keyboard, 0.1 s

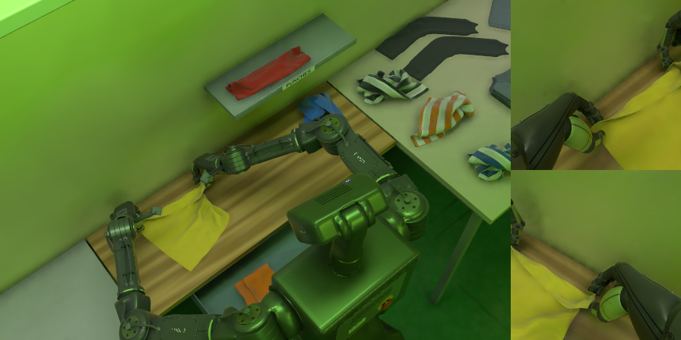R -248 1605 1022, -23 97 -12, -67 -7 74, 14, tips 15 31 124, 24 59 126, 7 61 125, -10 41 61, -22 40 56. L -430 1603 883, 14 98 13, 44 5 -90, 15, tips 15 -31 124, 24 -60 126, 7 -61 125, -10 -41 61, -22 -40 56. Base. Camera 2433, -4 83 55, 100 5 0

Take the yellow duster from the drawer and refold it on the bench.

R> a2 w3 z13 thumb -1 1 0 index 0 -1 -1 middle 0 -1 0 ring 0 0 1 L> a2 w2 z12 index -1 1 -2 middle 0 1 -1
